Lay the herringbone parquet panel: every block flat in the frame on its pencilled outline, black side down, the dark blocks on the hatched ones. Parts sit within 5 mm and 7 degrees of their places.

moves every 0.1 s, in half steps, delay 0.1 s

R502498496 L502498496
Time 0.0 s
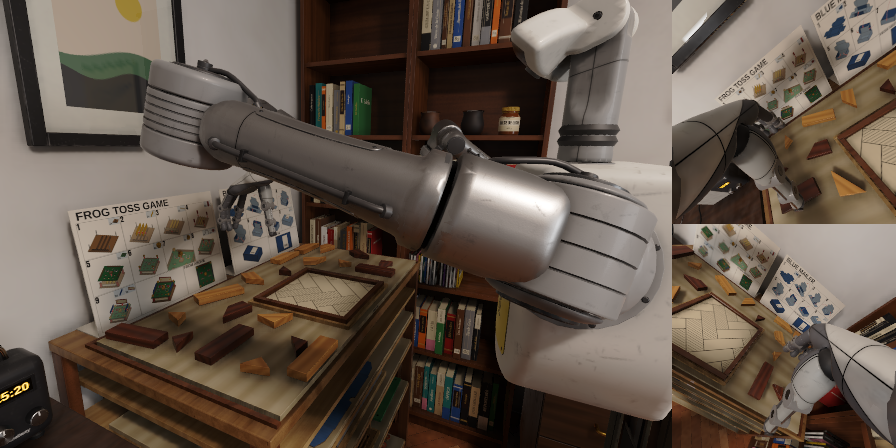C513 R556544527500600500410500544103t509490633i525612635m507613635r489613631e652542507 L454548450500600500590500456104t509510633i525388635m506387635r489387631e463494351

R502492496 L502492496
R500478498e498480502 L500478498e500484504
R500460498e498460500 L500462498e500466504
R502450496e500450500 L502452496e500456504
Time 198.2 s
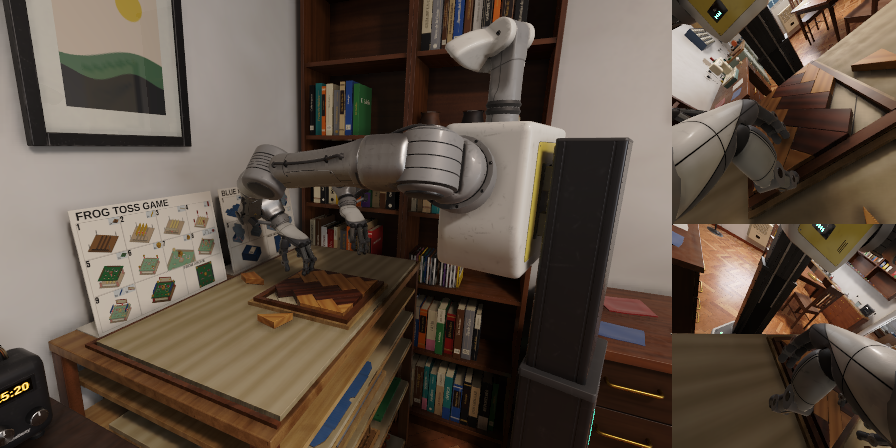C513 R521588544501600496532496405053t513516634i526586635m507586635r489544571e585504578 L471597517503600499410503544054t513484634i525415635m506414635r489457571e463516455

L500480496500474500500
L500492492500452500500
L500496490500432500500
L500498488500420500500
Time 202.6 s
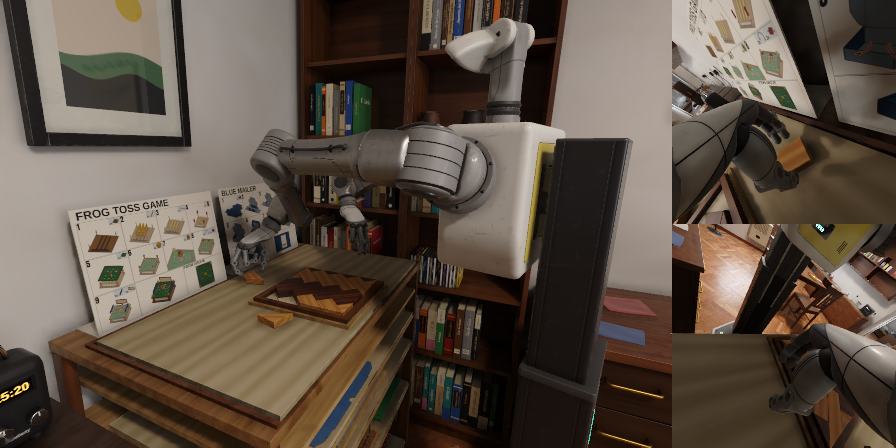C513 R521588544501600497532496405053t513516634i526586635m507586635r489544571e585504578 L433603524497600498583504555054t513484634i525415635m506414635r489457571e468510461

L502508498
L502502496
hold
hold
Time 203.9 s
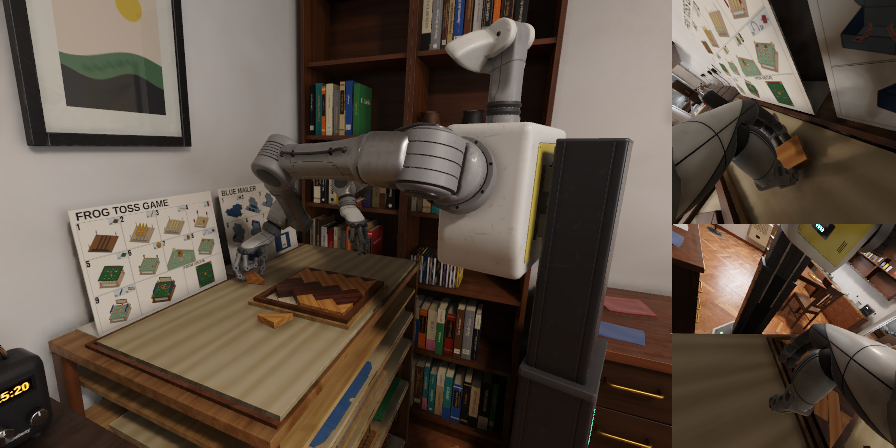C513 R521588544501600496532496405053t513516634i526586635m507586635r489544571e585504578 L433605524497600498583503555041t514479634i525422635m506421635r489457571e468511462

Lt501480495i499509498m500509497r500500497
L500492496t501480496i499511498m500511497r500500497
L502480496t501481496i499512498r500500497
L502466496t501481496r500500497
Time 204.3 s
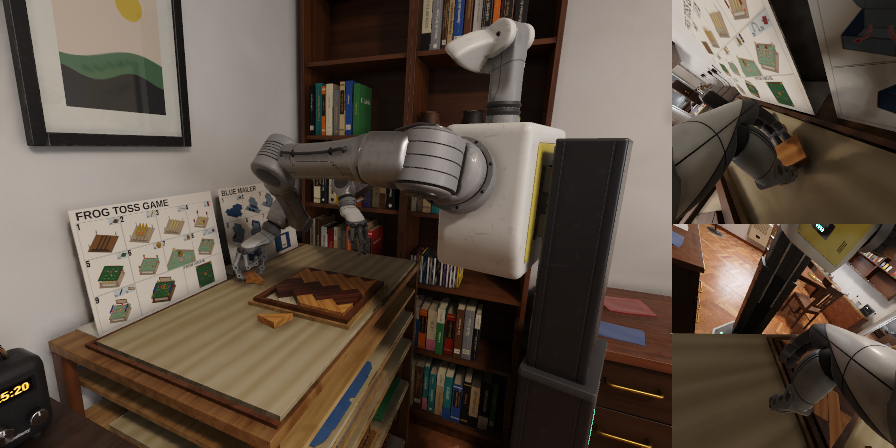C513 R521588545501600496532496405053t513516634i526586635m507586635r489544571e585504578 L433603524497600498583504555039t514477634i525422635m507421635r489457566e468510461

L502458498t501480496r500499497
L508454488500502500500t501480495i499510498r500499497
L520456470500504500500t501480495r500499497e486454480
L537466451500508500500t502480495r500499497
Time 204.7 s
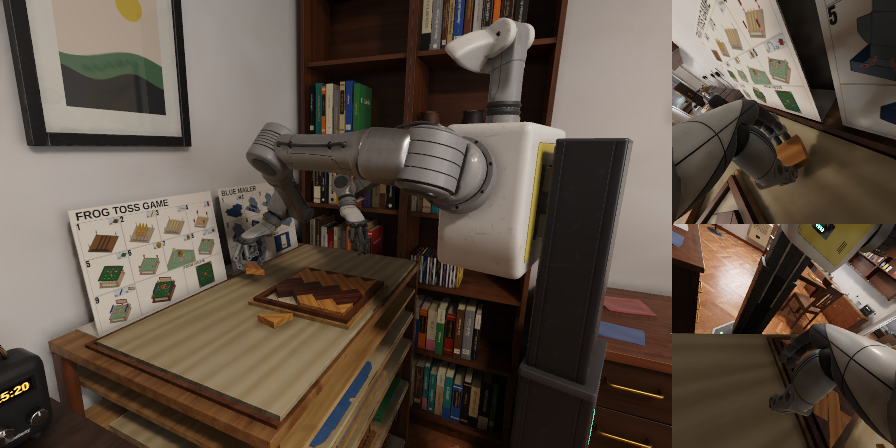C513 R521588545501600496532496405053t513516634i526586635m507586635r489544571e585504578 L434596523497600498584504554039t514477634i526422636m507422635r489456563e466504459

L553482431500510500500t501480495
L561496417500512498500t501480495r500499499
L565500413500512498500t502480495r500498499e475470450
L565500415498512498500t502480495e481472456
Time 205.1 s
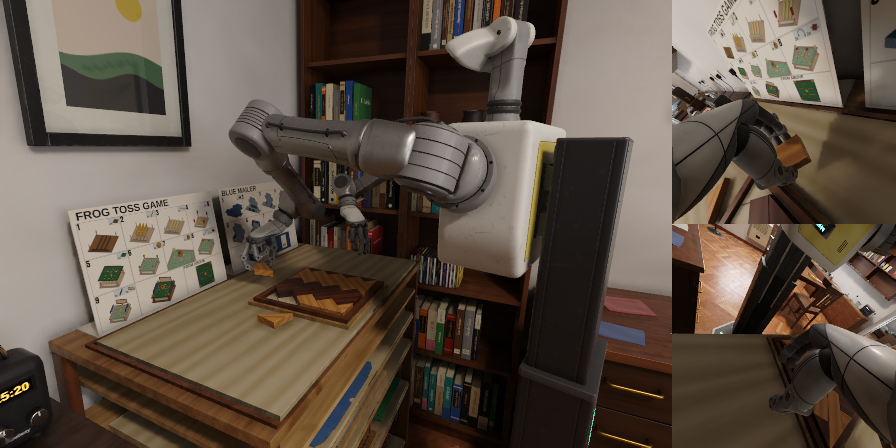C513 R521588544501600496532496405053t513516634i526586635m507586635r489544571e585504578 L447592506496600500589504546039t514477634i526422636m507422635r489454560e459491446

L567500415498514498500t502480496e483480460
L567498417498514498500t502480496e483484460
L565500415498512498500t502480496e486492464
L559502425498512498500t502480495e479516460
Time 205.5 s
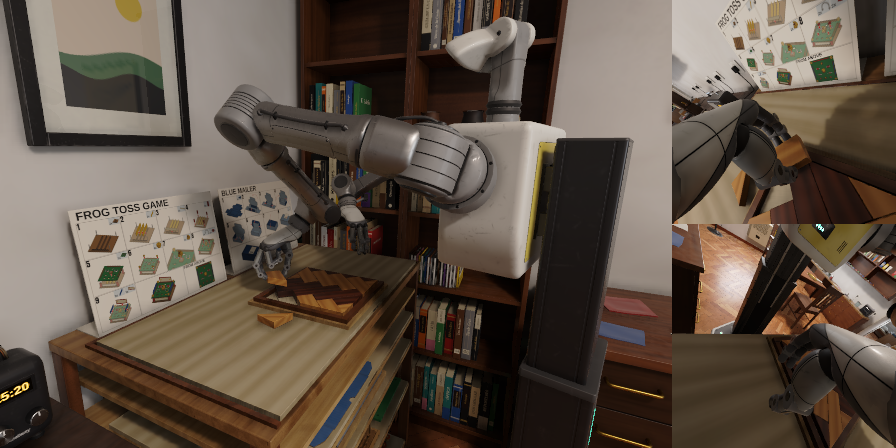C513 R521588544501600496532496405053t513516634i526586635m507586635r489544571e585504578 L459592490496600499592504538039t514477634i526422636m507422635r489453560e456488439

L545500441498510500500t502480495e480526464
L527500462t502480495
L514502482t502480495
Lt502480496
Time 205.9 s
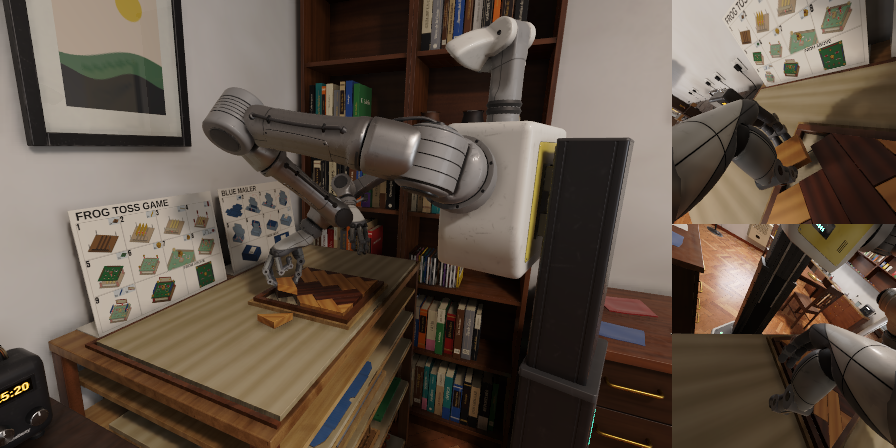C513 R521588544501600497532496405053t513516634i526586635m507586635r489544571e585504578 L467592479496600499594504533039t514477634i526422636m507422635r489453560e453490432

L502498500500500498500t502480496
Lt502480496
Lt502480495
L500504498t502480495
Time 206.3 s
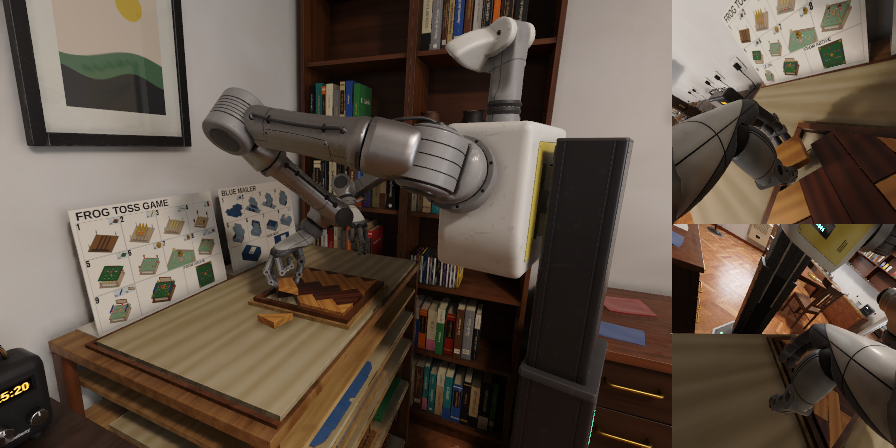C513 R521588544501600496532496405053t513516634i526586635m507586635r489544571e585504578 L468592479497600499594503533039t514477634i526422636m507422635r489453560e452490432

L500514498t502480495
L502522498t502480496
L502526498t502480496e496534502
L502520500t502480496e496536500
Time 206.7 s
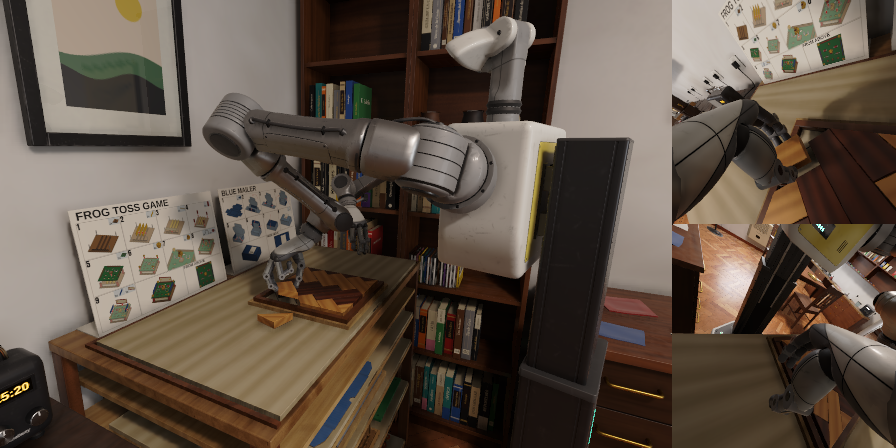C513 R521588544501600497532496405053t513516634i526586635m507586635r489544571e585504578 L468596479497600499594503533039t514477634i526422636m507422635r489453560e452493432

L502510502t502480495e498532500
L504502504t502480495e500522502
L506502504t502480495e502514506
L504502504t502480496e502510506
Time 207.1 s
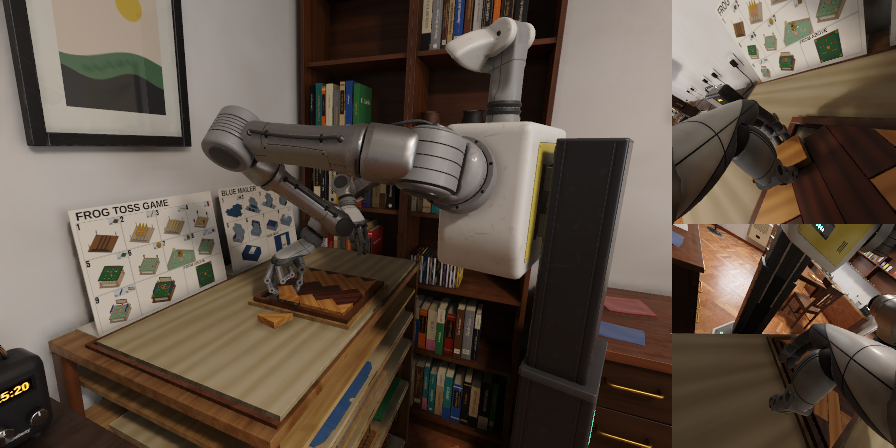C513 R521588544501600497532496405053t513516634i526586635m507586635r489544571e585504578 L468599481497600499594503533039t514477634i526422636m507422635r489453560e451499432

L504504504t502480496
L502504500t502480496
Lt502480495
L502500498t502479495
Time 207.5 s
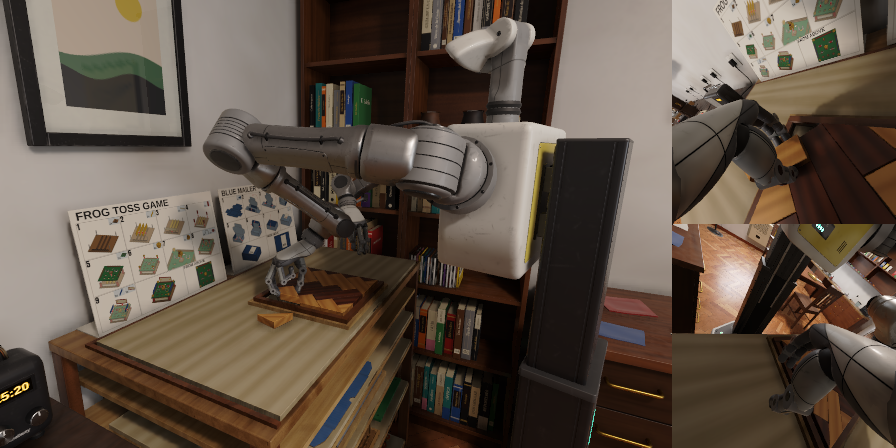C513 R521588544501600497532496405053t513516634i526586635m507586635r489544571e585504578 L468600481497600499594503533039t514477634i526422636m507422635r489453560e451500433

Lt502479495
Lt502480496
Lt502480496
Lt502480495
Rt500501500m500499500 Lt501490498i500505499m500505499
Rt500506500i500497500m500497500r500500499 Lt500499500i500500501m500501500
Rt500501500i500499500m500498500r500499500 Lt500501500i500499500m500499500
Rt500503500i500498500m500498500
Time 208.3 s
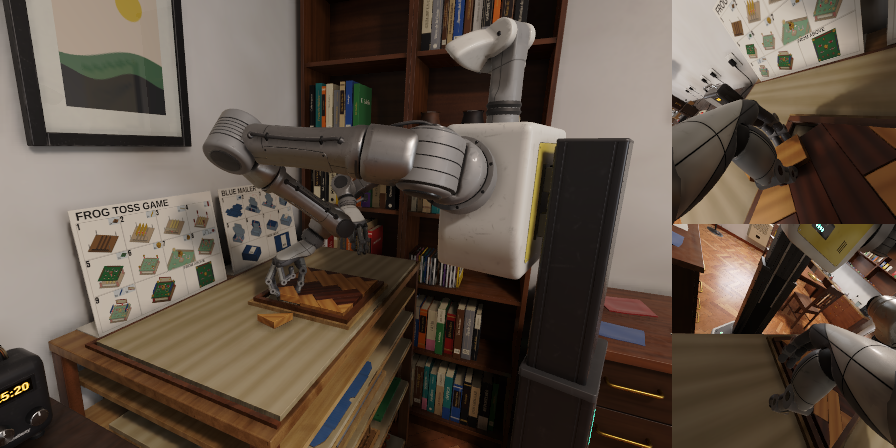C513 R521588544501600497532496405049t513519634i526584635m507584635r489544571e585504578 L469600481497600499594503533041t514478634i526421636m507420636r489453560e451500433

Rt500499500 Lt500501500i500500499m500500499
L500500498t500501500i500499500m500499500
Rr500501500 Lt499505500i500495500m500495500r500500501
Lt499507500i500493500m500493500r500502505
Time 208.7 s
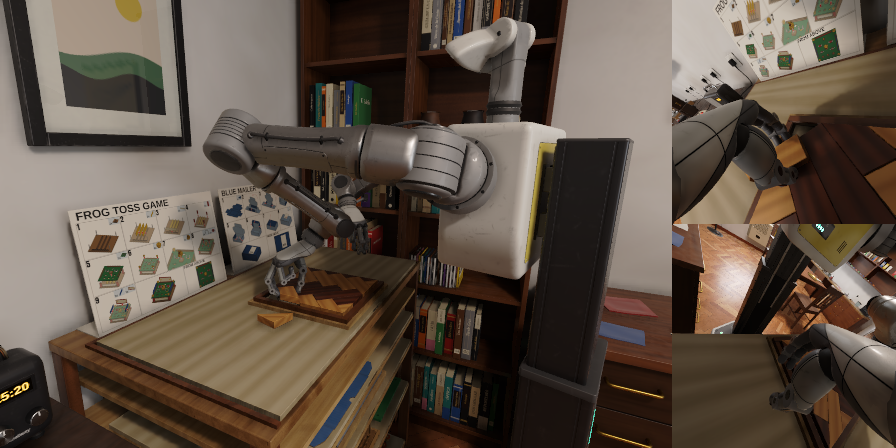C513 R521588544501600497532496405048t513519634i526583635m507583635r489543571e585504578 L468600481497600499594503533044t514479634i526419636m507419635r489453560e451500432

Lt499508500i500495500m500496500r500503507
Rm500501500 Lt499507500r500503507
Lr500501506
Li500501500
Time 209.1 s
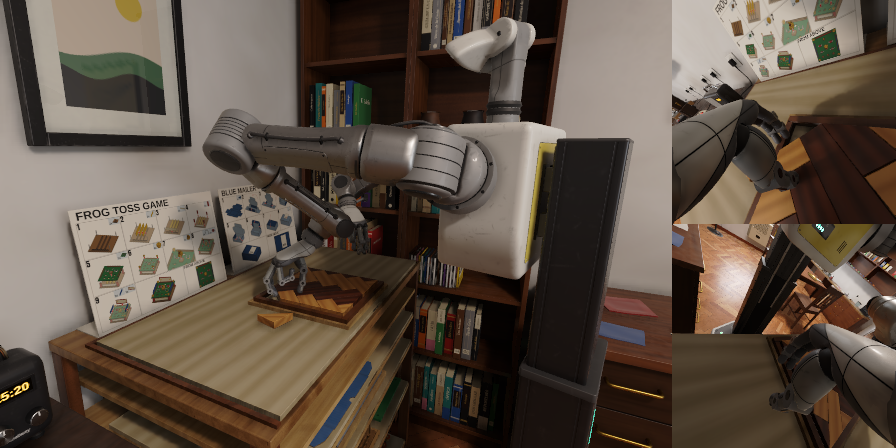C513 R521588544501600497532496405048t513519634i526583635m507583635r489544571e585504578 L468600481497600499594503533056t513486634i526414636m507414635r489456568e451500432

L502494498r500500503
L502482498t500501500
L502470498t500498500
L502460498t500497500
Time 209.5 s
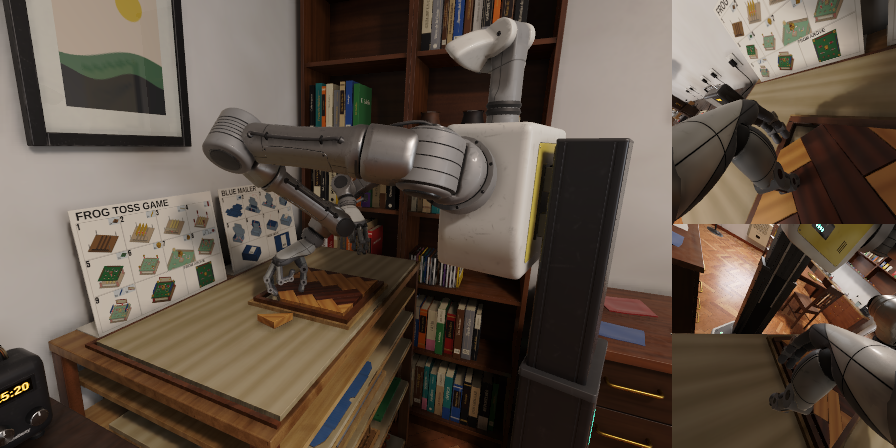C513 R521588544501600496532496405049t513519634i526583635m507584635r489544571e585504578 L468597481497600499594503533057t512488634i526415636m507414635r489456571e451498432

R494498486 L492462490500504500500
R482500468 L474472476500512500500t500498500
R463500442500502500500 L451474459500522500500e485470428
R447500419500506500500 L429470439500532500500e482462388
